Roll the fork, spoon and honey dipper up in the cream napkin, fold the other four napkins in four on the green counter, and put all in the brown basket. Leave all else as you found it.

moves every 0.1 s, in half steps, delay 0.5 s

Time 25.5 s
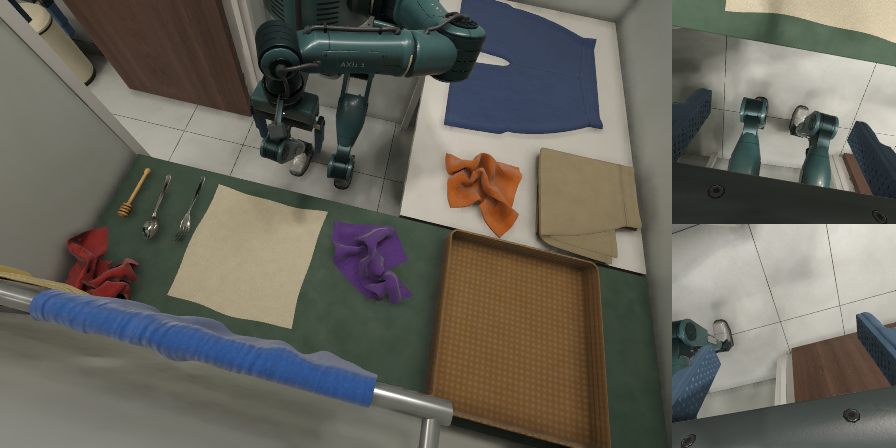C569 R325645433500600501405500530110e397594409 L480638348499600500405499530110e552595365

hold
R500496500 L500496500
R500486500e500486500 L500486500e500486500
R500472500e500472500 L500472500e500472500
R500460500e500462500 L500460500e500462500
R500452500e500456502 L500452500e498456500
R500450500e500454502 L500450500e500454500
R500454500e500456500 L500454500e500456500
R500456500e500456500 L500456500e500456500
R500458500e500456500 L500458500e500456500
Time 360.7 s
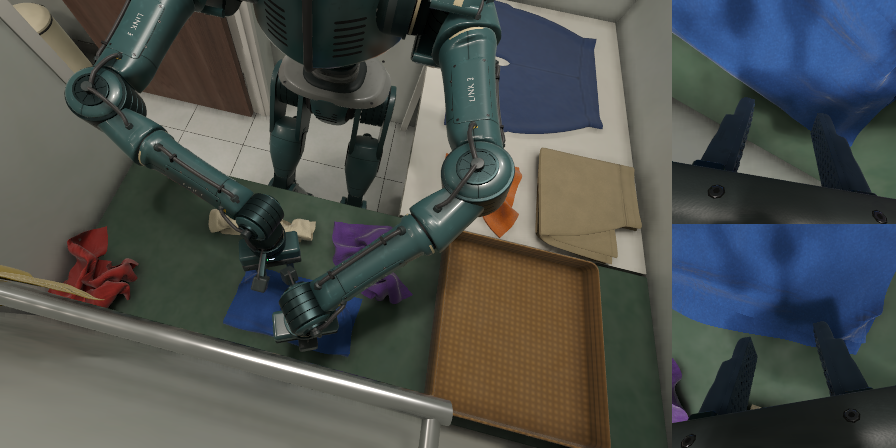C569 R474673283501597477401498486047e414603336 L487672252496599484599506511047e547592300

R524514494496520498500 L480514498494522498500
R518510496498516500500 L484512500494518498500
R512506496500512500500 L490506500496512498500
L494502500
R502502500
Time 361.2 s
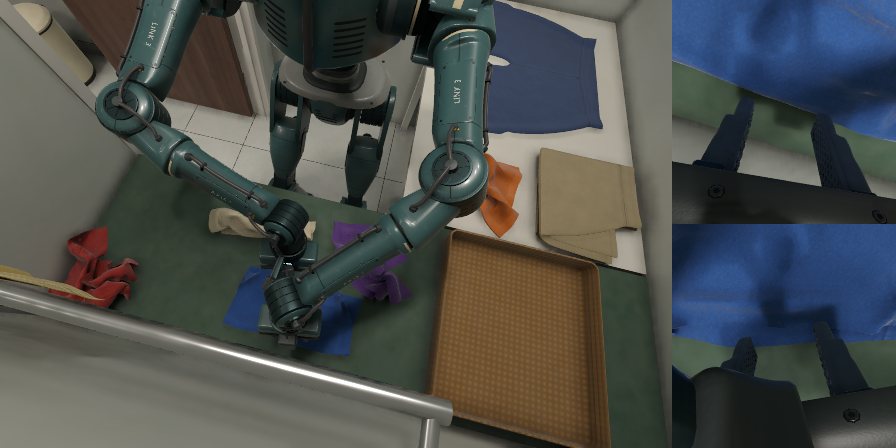C569 R482677281497597474401500512047e423607335 L480676250494597477599502485047e541594300

hold
hold
R502504500 L500506502
R502510502498500500500 L500512502
R502518504498502500500 L500518502
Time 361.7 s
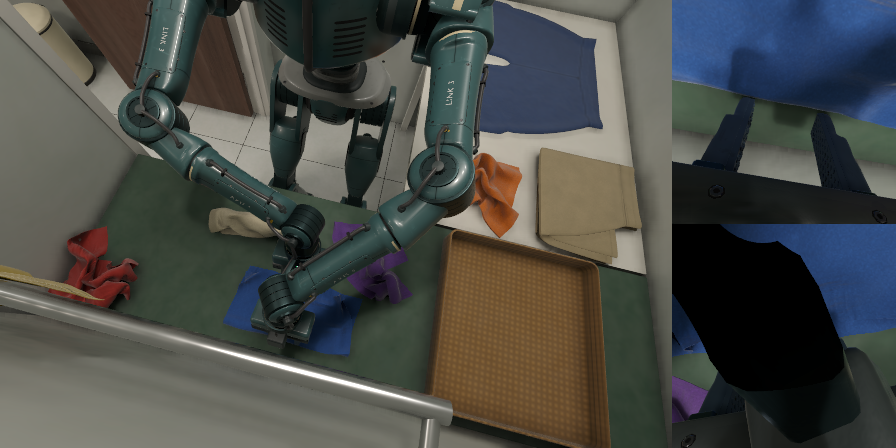C569 R485679280494596474403500523047e427609334 L477678250493597475597500474047e539595301

R502524504 L500520502
R502524502500502500500 L500520502
R502520502 L502518502
R502514502 L500514502
R502510502 L500510500
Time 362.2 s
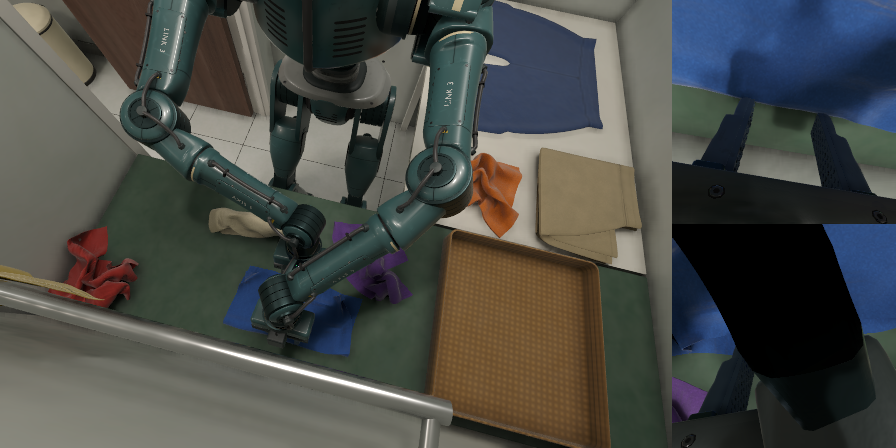C569 R485681281494596473403500523047e427610334 L477680251493597475597500474047e539597301

hold
hold
hold
R498500500 L498502500
R498504500
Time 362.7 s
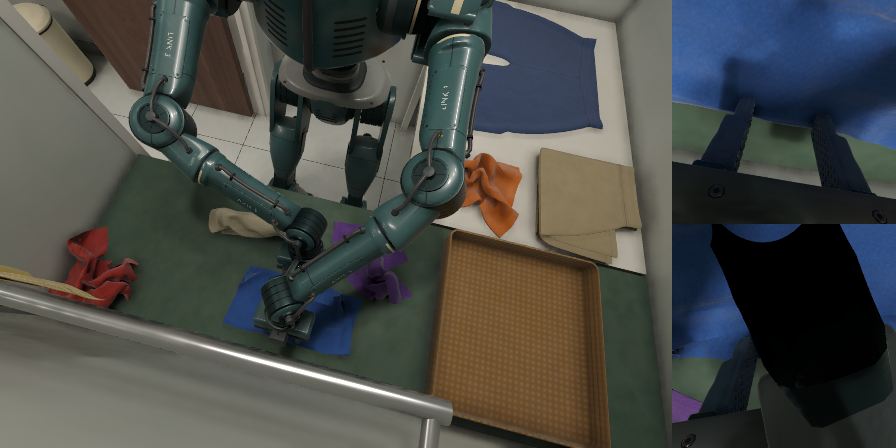C569 R486686282494596473403500524047e429613335 L477685251493597475597500474047e538600302

R500506498 L500504500
R500506498 L500506498
R500504498 L500506498
R500506498 L498506500
R500506498500500500496 L500506500500500500496
hold
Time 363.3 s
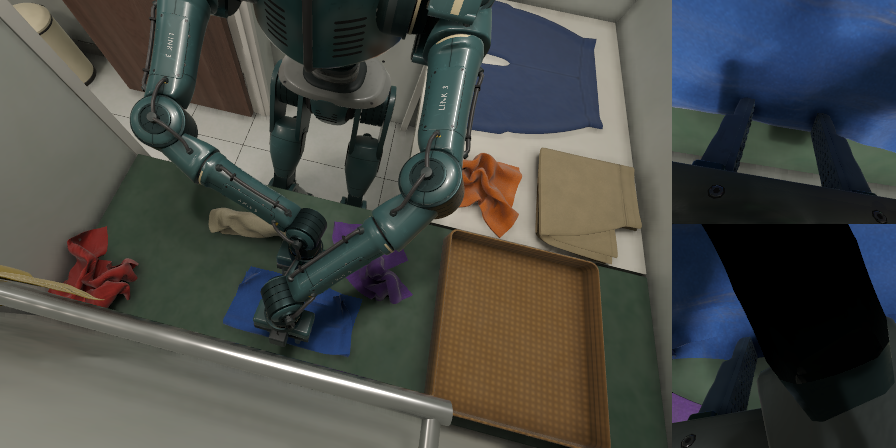C569 R486687282494596473403500524047e429613335 L477685251493597475597500474047e537600302

L500508500
R500506500
R500506500500500500496 L502508500500500498496
hold
hold
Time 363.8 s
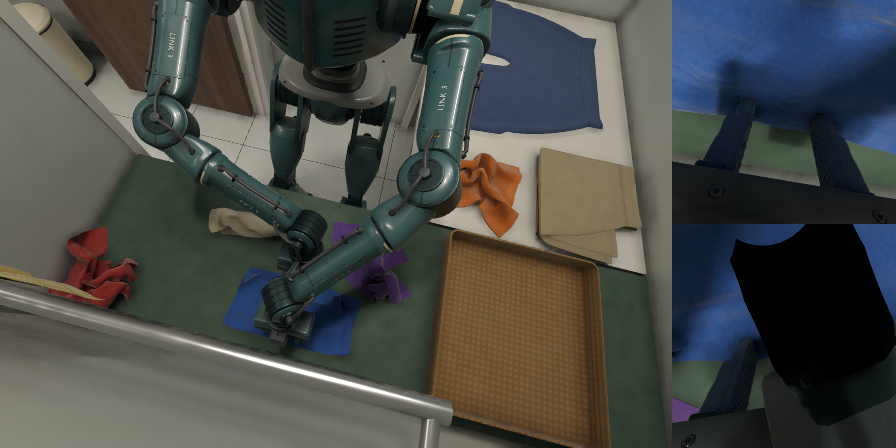C569 R486687281493596473403500524043e430613335 L476686251493596475597500474043e537601302

hold
R500508500500500498496 L504506500502500500496
L504508500
R500506500
hold
R502506500502500500496 L502508500500500498496
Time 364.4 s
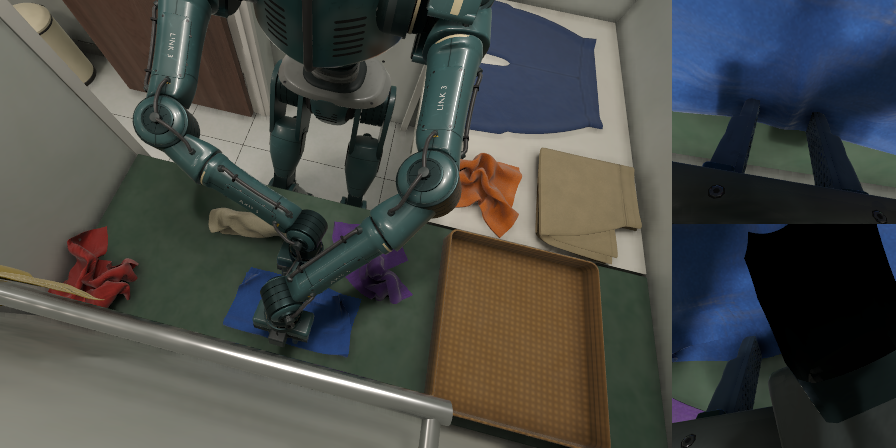C569 R486687281493596473403500524039e430613335 L476686251493596474597500474039e537601302

hold
hold
R500508502
R500506502500500498496 L504508500500498500495
hold
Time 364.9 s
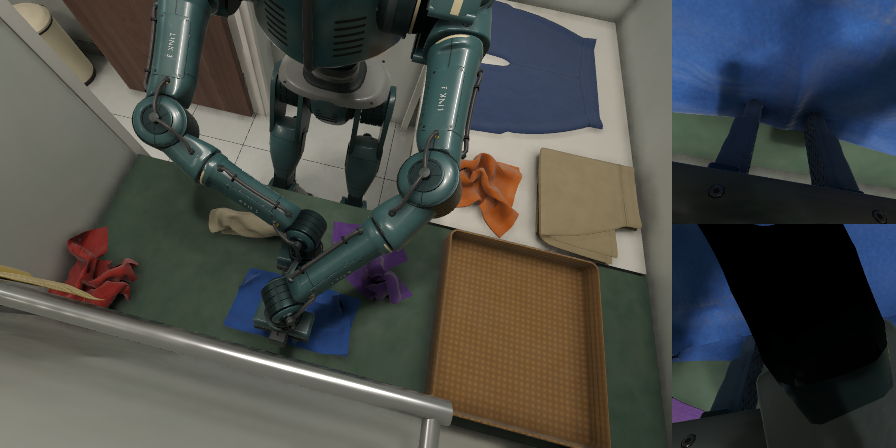C569 R486687281493596473403500524032e430613335 L476686251493597475596501474032e537601302

R502508500500500500500
hold
R502508502500500500495 L502508500502500498497
hold
hold
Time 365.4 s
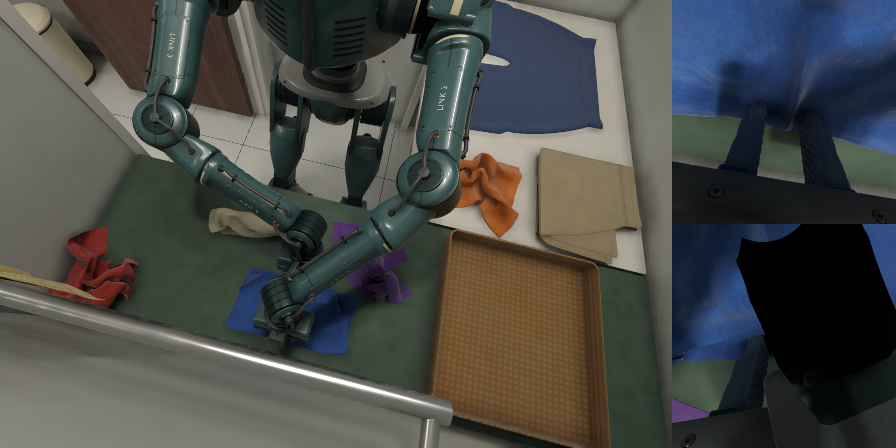C569 R486687281493596473403500524028e429613335 L476686251493596474597501474026e537601302

R500506502502500498500 L502508500500500500500
R500506502502500498496 L502508500500500500495
R502508502
L504508500
hold
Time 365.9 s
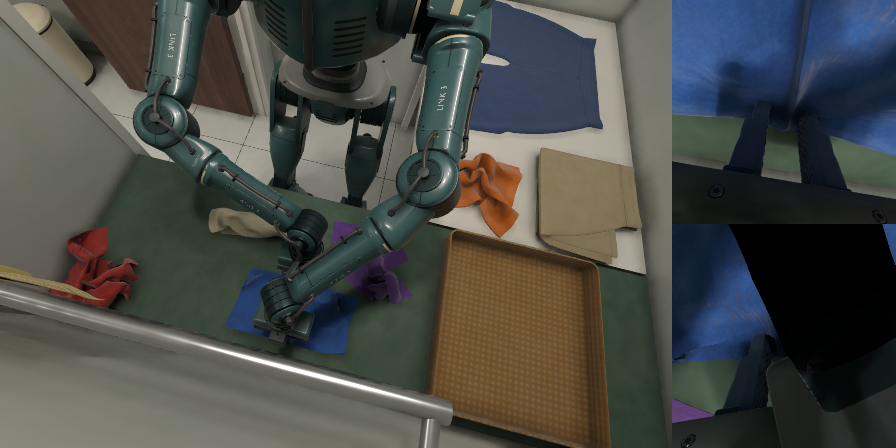C569 R486687281493596472403500524023e430613335 L476686251493597475597500474023e537601302

R502508502502500500496 L504510500500500498496
hold
L504508502
hold
R500506502500500498495 L502510500502500500496
hold
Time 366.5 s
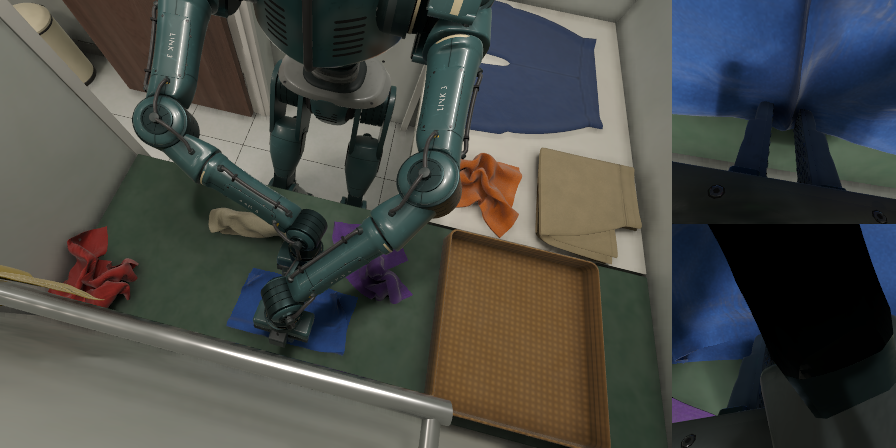C569 R486687281493596472403500524016e430613335 L476686251493596475597500474015e537601302

R502508502 L504508502
R502508502502500500500
R502508502502500500495 L504508500500500498494
R502508502502500500495 L504510502500500498494
hold
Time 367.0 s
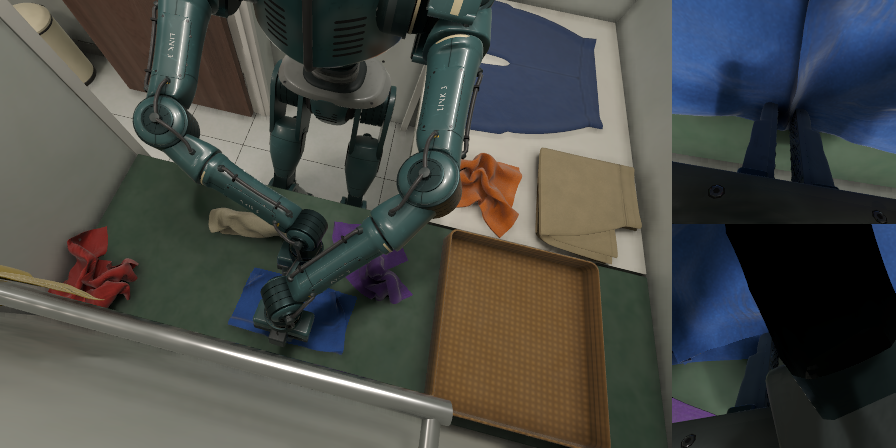C569 R486687281493596472403500524011e429613335 L476686251493596475596500474012e537601302

hold
hold
L502508502502500500490
hold
hold
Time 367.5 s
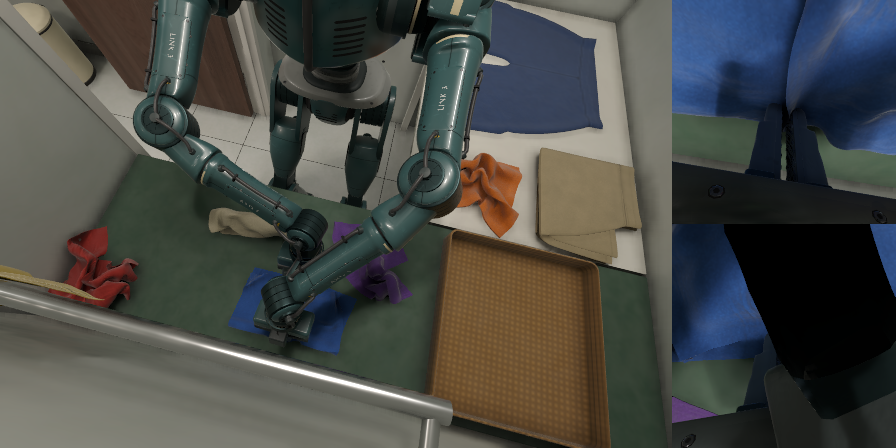C569 R486687281493596473403500524003e430614335 L476686251493596474597500474006e537601302

hold
hold
hold
hold
hold
hold
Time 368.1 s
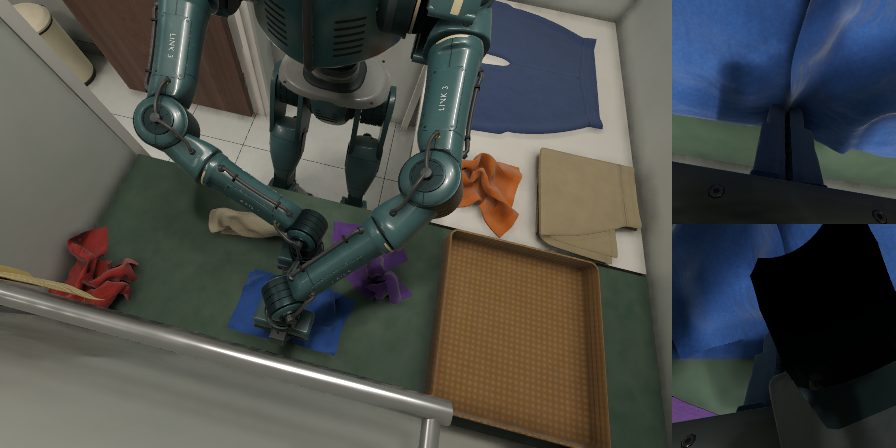C569 R486687281493596473403500524003e430614335 L476686251492596475596501474002e537601302

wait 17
R500510502
hold
R500508502
L504510498
hold
L504508500
hold
hold
hold
hold
hold
hold
hold
hold
hold
L504510498
hold
L504508500
hold
hold
hold
hold
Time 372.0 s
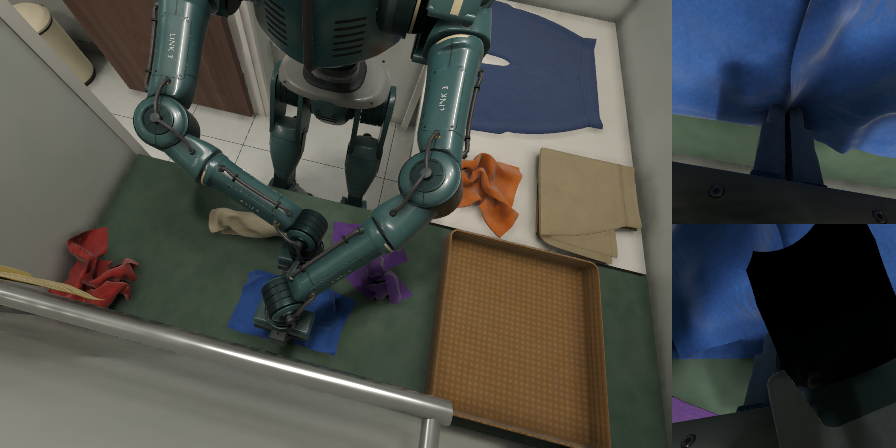C569 R486687281493596473403500524003e430614335 L476686251492596475596501474002e537601302

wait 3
R500496502 L504498500
R500482502 L504486500
R502462502 L504466498500500498500
R502450502 L502452498500498498500
R506446500 L506448498
R508448498502500500500 L508448498
R516448498 L514448498
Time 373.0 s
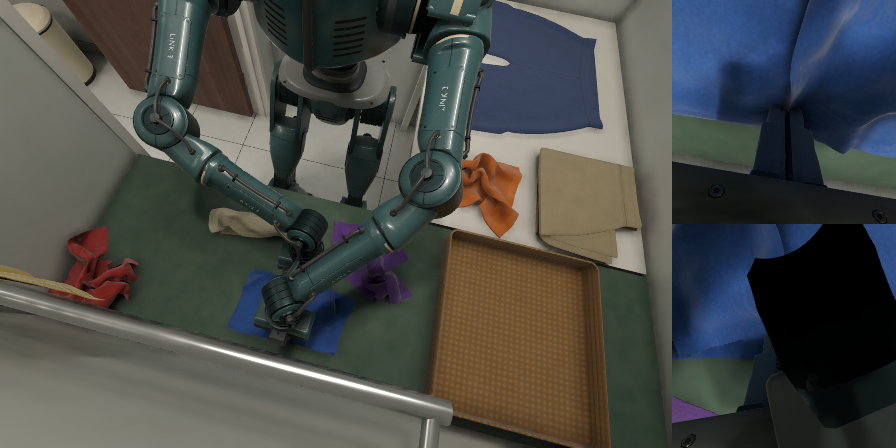C569 R486687282493596473403500524003e429613335 L477685251493597475596500474002e538600302

R520448498 L518450496
R524450496e516470490 L522450494e524464494
R526452494 L526452494
R530456494 L530456492
R532460494 L532460492
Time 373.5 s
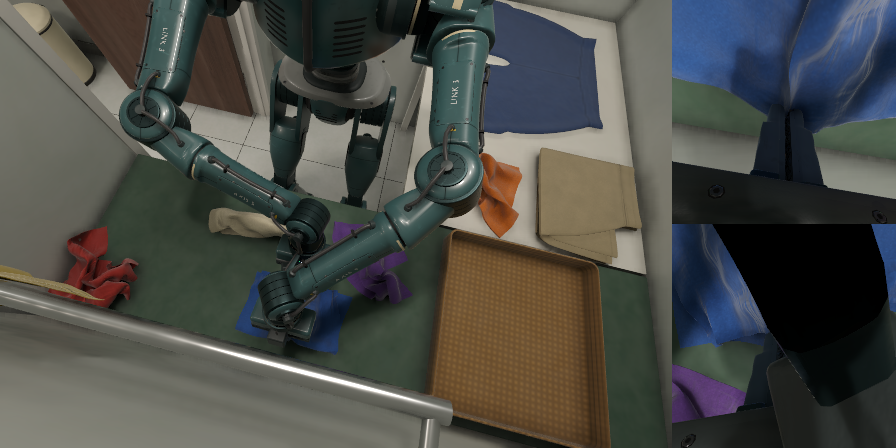C569 R487673281493596474403500524003e428607333 L478672251494597475597499475002e543592300

R534462492 L534462490
R538462490 L536464490
R538468490 L538466490
R534474492 L534474492
R526480494 L526482492
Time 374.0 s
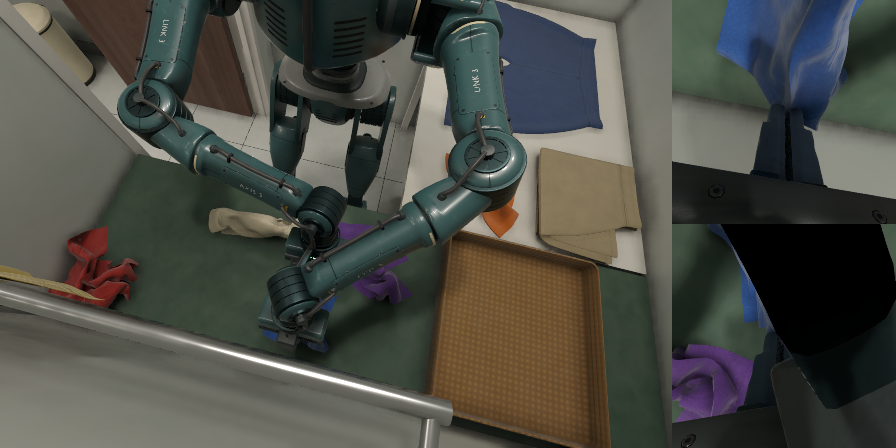C569 R495660280493596474403500524003e434600331 L485659249494597475597500474002e552583299

R520488496 L518490494
L510494496
R502498500
hold
R500500500
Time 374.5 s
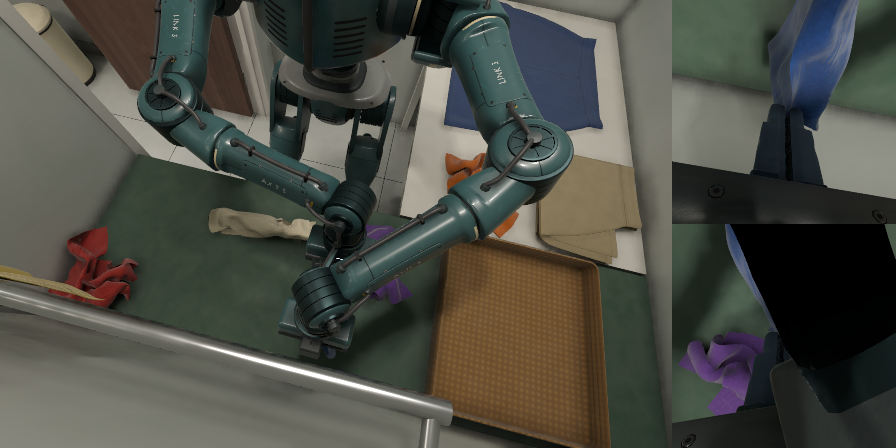C569 R504651277493596474403500524003e444596330 L495650247494597475597500474002e560579300

hold
hold
hold
hold
hold
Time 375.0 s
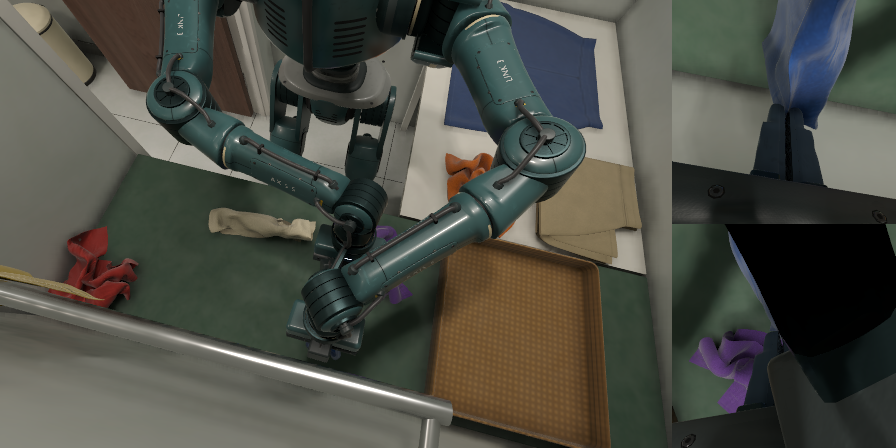C569 R506650277493596474403500524003e446596330 L497649246494597475597499474002e561579300

hold
hold
hold
hold
hold
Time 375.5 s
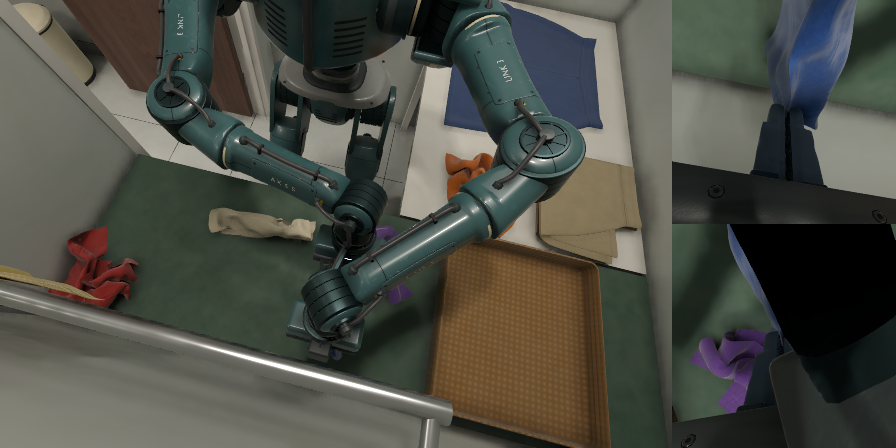C569 R506650277493596474403500524003e446596330 L497649246494597475597499474002e561579300

hold
hold
hold
hold
hold
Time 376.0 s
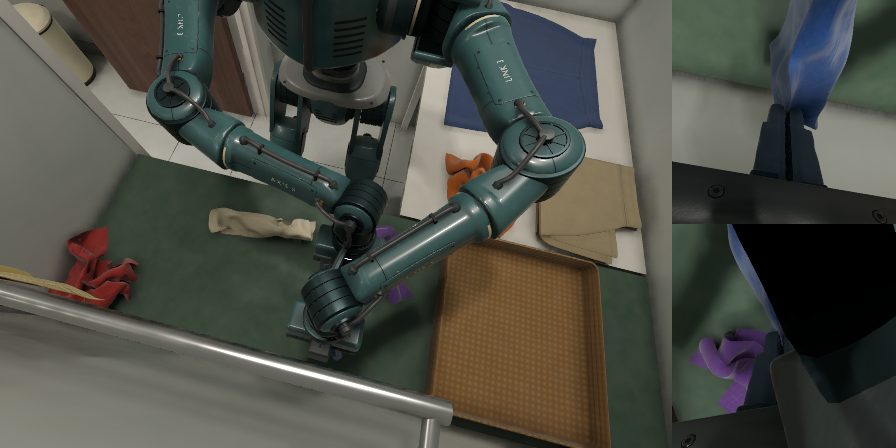C569 R506650277493596474403500524003e446596330 L496649246494597475597499474002e561579300

hold
hold
hold
R514500496 L512502496
R526500492 L524502494e514494502
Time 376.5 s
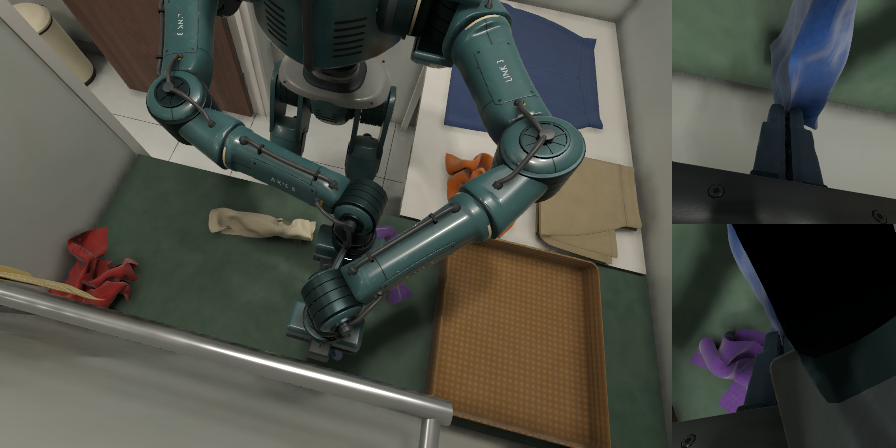C569 R506650277493596474403500524003e446596330 L496649246494597475597499474002e561579300

R530502494500500498500 L528504494
R526506494498500498500e526494502 L524506494500502498500
R514522496498500496500 L510524498500502496500
R500536500498500492500 L500538500498500494500
R486540504498500492500 L488540502496500492500
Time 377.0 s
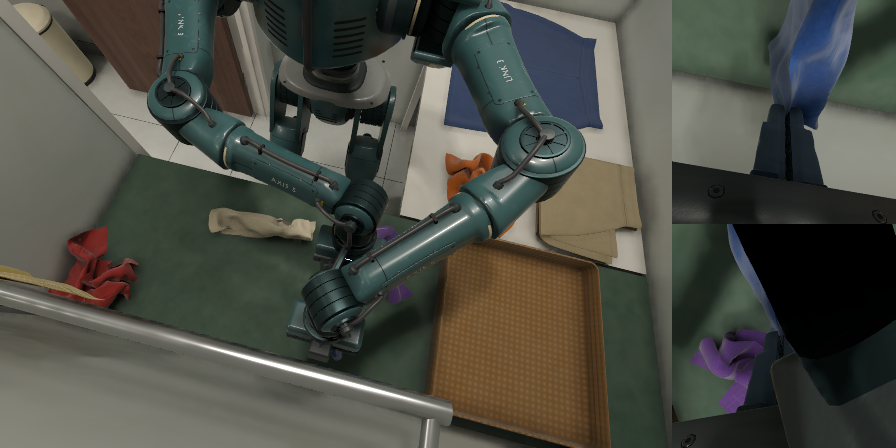C569 R508650276493596474403500524003e449596330 L498649246494597475597499474002e563579300

R478534506496500492500 L478534506496500492500
R472530508498500492500 L472530508498500492500
R468530508498500492500 L468528508498500492500
R466528508498500492500 L466528508496500492500
R468528508498500492500 L468528508496500492500
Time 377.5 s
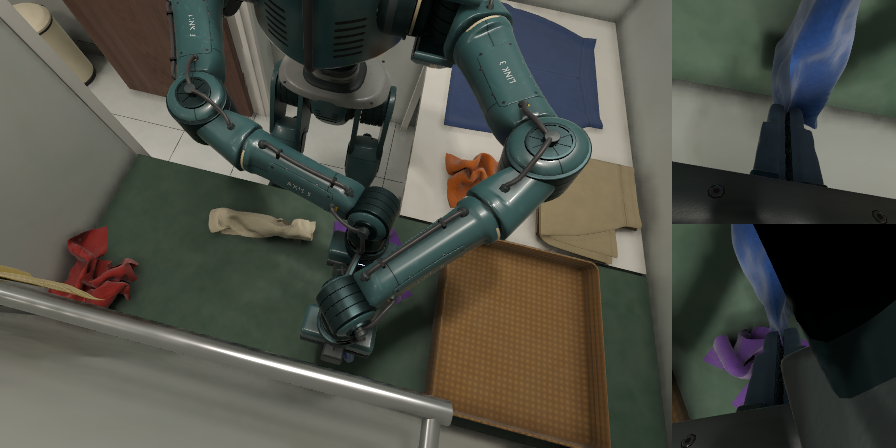C569 R511656275497596473403504525003e449599331 L502655245497597474596496474002e562581300

R470528508498500492500 L470528508498500492500
R472528508498500492500 L470528508498500492500
R470528508498500492500 L470528508496500492500
R470528508498500492500 L470528508496500492500
R470528508498500492500 L470528508498500492500e448516508
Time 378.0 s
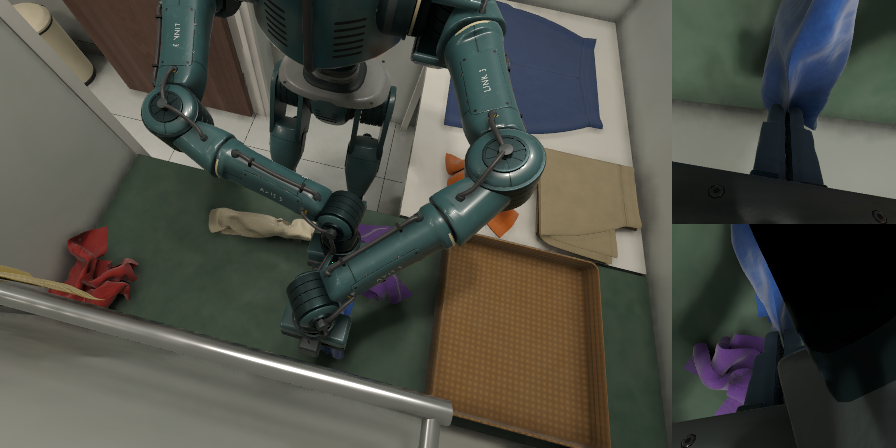C569 R503664278504595470404512524003e436605332 L493663247504596472596488474002e551585299

R470528508498500492500e460512514 L470528508498502492500
R472530508498500490500 L470526506496502492500
R472528508496500490500 L472528508496500490500
R472530508496500490500 L472530508496500490500
R472528508498500490500 L472528506496500490500
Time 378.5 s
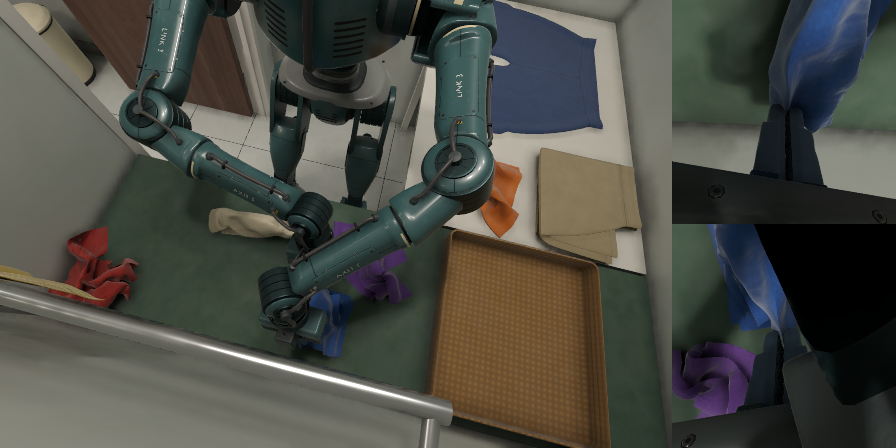C569 R495672280511594468405520524003e424611335 L485671249512595470595480475002e538591301

R474526506498500492500 L476526506496500490500
R480522506498500492500 L480522506496500492500
R484518506498500494500 L484516504498500494500
R490512502498500496500 L488510504
R494506502 L494506502
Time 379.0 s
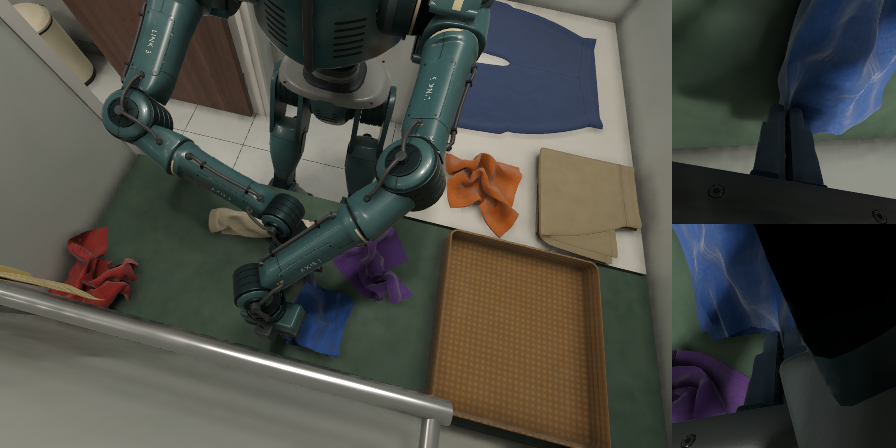C569 R488680282520592465407529524003e414615341 L477679252520592467592471475002e524598306

hold
R500500500
hold
R500500500500500500507 L500500500500500500510
L500502500500500500508
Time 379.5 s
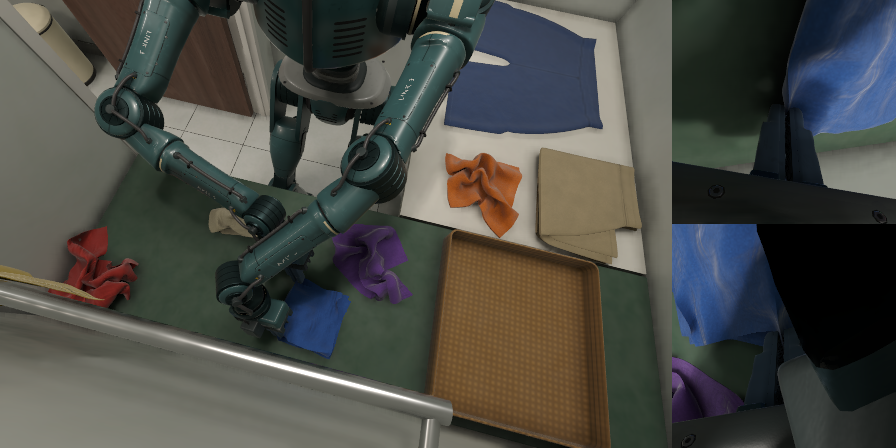C569 R483685283525590463409534523003e409618344 L473683253525591466591466476002e516603310

hold
L500500500
hold
hold
hold
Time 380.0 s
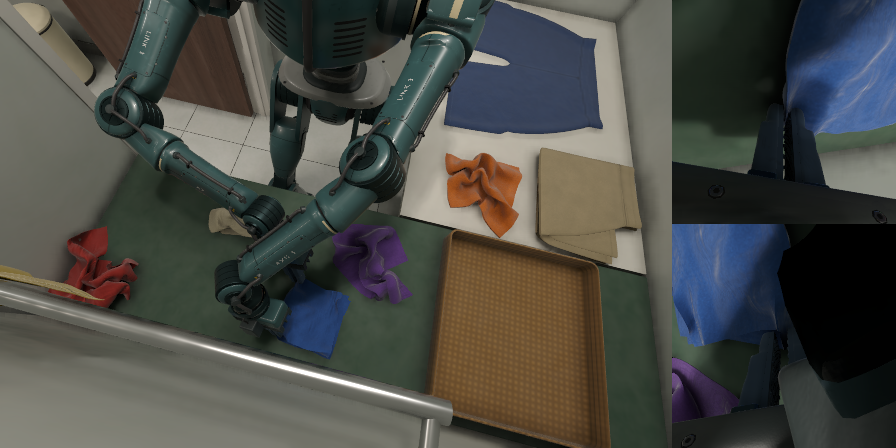C569 R483685283525590463409534523010e409618344 L473684253525591466591466476009e516603310

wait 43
R500500500500500500511 L500500500500500500511
R498496502 L496498500
R494492502500500500511 L494492502500500498507
R486484506 L486484508
R480476510 L480476510
R484472510502500502500 L482472510500500504500
R488472508502500508504e492474492 L490470510502500508504
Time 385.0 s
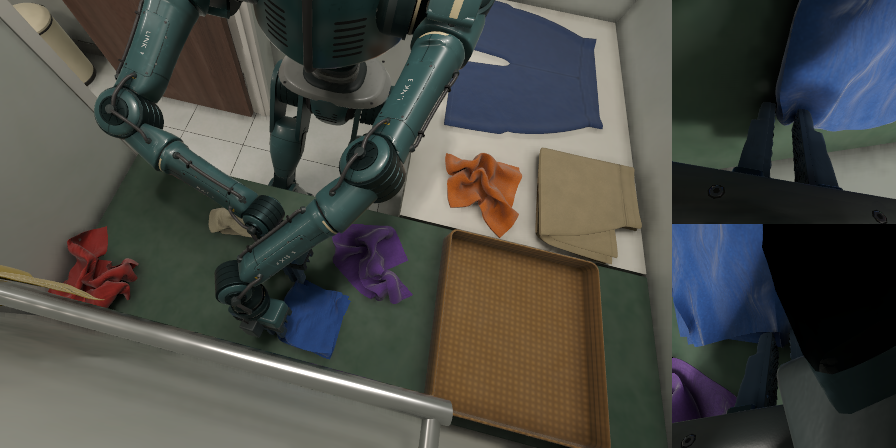C569 R483684283525590463409534523021e409618344 L473683253525591466591466476020e516603310

R494472508504500516500 L496472508504500516500
R496472510508500524500 L498474510508500524500
R498472512510500526500 L498474512508500526500e560462471
R500472512508500526503 L498472512508500526503
R500474512506500524500 L500474512508500524500
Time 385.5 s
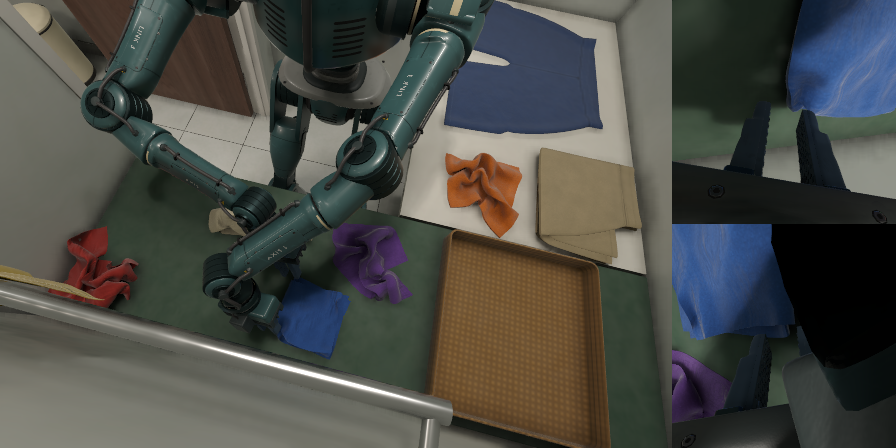C569 R479678286523591464408532523027e404614345 L469677255523591466591468475027e516599309

R500476510506500520500 L500478510508500520500
R500482508506500516500 L500482508506500514500
R500488506504500510500 L500488506504500510500
R500494504502500506500 L500492504
hold
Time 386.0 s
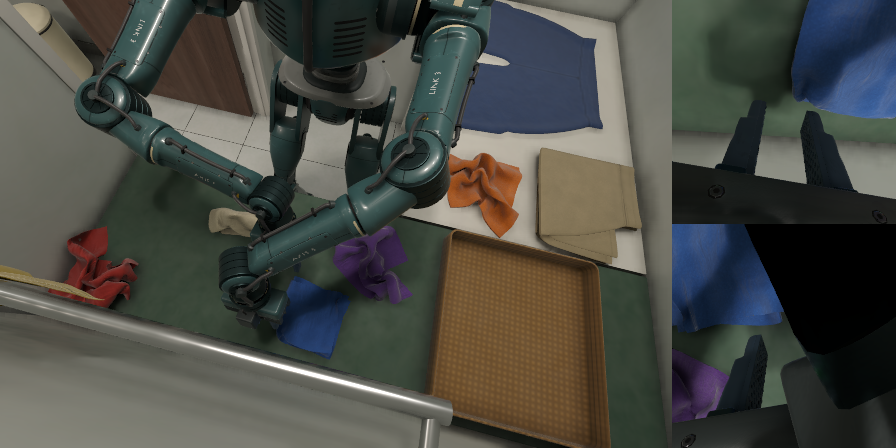C569 R478670289502595470403509524030e412606338 L468670258502596472596491474030e532590302

hold
hold
hold
R502496502502494500500 L512494500502496500500
R504492506502486500504 L528486500504488500504
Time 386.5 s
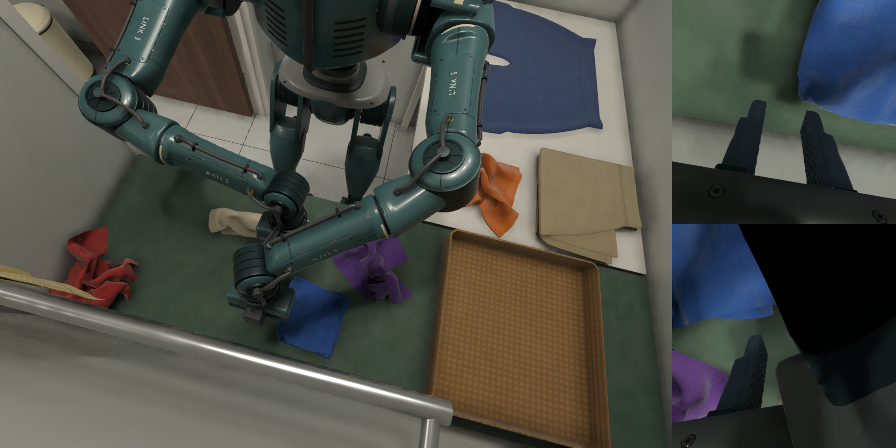C569 R478667290493596473403500525030e415604336 L468666260494597475597500474030e538589301

R506486510504478500500 L544478500506480502500
R508484514506474500504 L552472504510476502506
R508484516506472500500 L558470505512474500500
R508484516506470500500 L558470507512474500509
R510484514506470500500 L558472509510474500500e548476500
R510486516506472502505e498484498 L558476509510474500509e548476504
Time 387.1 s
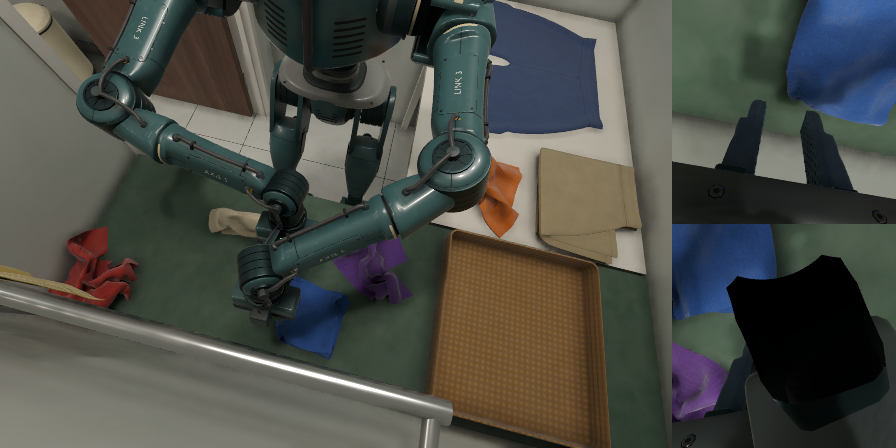C569 R479666291496597475401499515034e414603336 L474664260495597477598501482030e543587300

R510488516506472502500e498482498 L558478511512474500500e548482504
R512490516506470500500 L556482513512474500500
R512490516506470500500 L556486515510474500500
R512492518504472500505 L556488515510474500504
R512494518504472502500 L554490515512474500500
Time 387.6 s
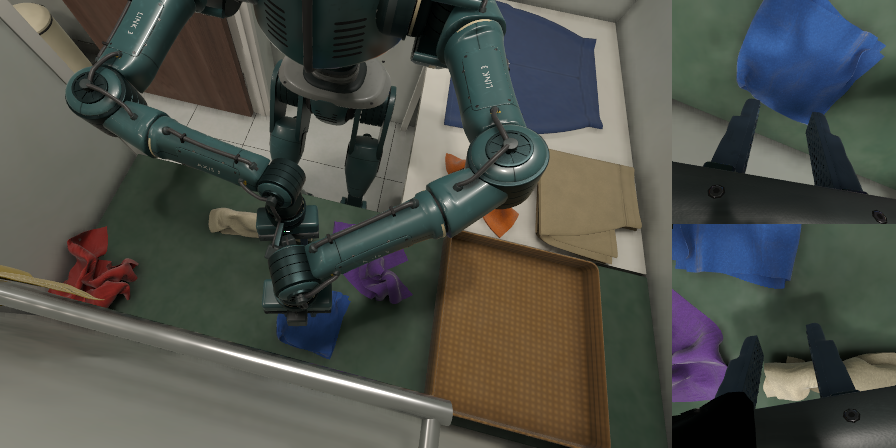C569 R482661295502598479401499488041e412600336 L490656262499599486600502506041e556581299

R512498518506472502500 L554494517510474500500
R514498516504470502500 L554498519506472502500
R514500518504470500500 L556500519504470500500e552490518
R514500518502470502500 L556500521502470500500
R514502518502472502500 L554500523500472500500
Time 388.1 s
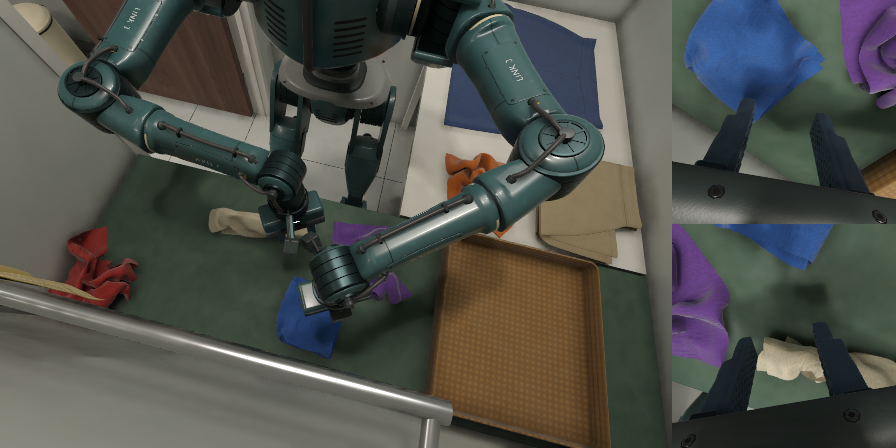C569 R485659300506599485408500461046e412598336 L505652266500600497595501531045e570579301

R516500518502472502500 L554502523500472500500
R518502518502470502500 L554504525502470500500
R518502516500470502500 L554504527502470500500
R520502518500472500500e514492494 L554504529500472498500
R520500518502472500500 L554504533500472498500
